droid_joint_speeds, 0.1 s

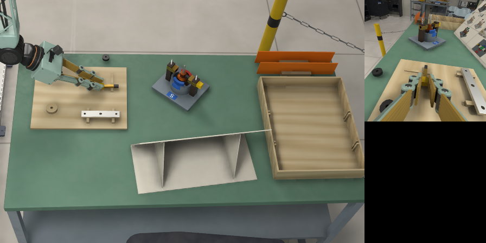R joints -28 57 125 -125 57 3, 804 142 39, 73 -39 -56, -48 -88 0, 17. Torso joints 155. Base. Camera 249 -1007 1740, 37 42 -83, 84 -53 10

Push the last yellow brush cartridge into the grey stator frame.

[0.00, -0.16, 0.05, 0.06, -0.06, -0.11, 0.95, 0.000, 0.000, 0.000, 0.00]
